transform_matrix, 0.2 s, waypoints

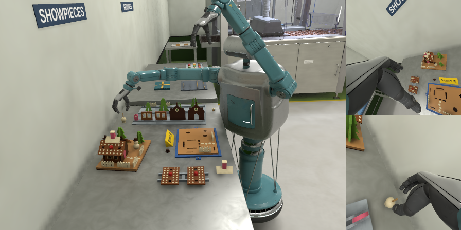R 651 -546 86, 0 0 -100, 97 -25 0, 44, tips 15 17 124, 24 76 125, 6 76 125. L 496 9 525, 6 0 -100, -100 0 -6, 96, tips 15 12 123, 21 -106 124, 4 -106 125. Base. Camera 1441 892 711, -59 -71 -39, -75 66 -6
right matrix: 0.251 0.968 0.000 0.651 0.968 -0.251 0.004 -0.546 0.004 -0.001 -1.000 0.086; gripper: 0.044; thumb: 0.015 0.017 0.124; index: 0.024 0.076 0.125; middle: 0.006 0.076 0.125
left matrix: 0.000 -0.998 0.061 0.496 -1.000 0.000 0.001 0.009 -0.001 -0.061 -0.998 0.525; gripper: 0.096; thumb: 0.015 0.012 0.123; index: 0.021 -0.106 0.124; middle: 0.004 -0.106 0.125
base: 0.000 0.000 0.000

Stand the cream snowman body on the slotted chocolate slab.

right matrix: 0.251 0.968 0.004 0.651 0.968 -0.251 -0.001 -0.546 0.000 0.004 -1.000 0.086; index: 0.024 0.075 0.125
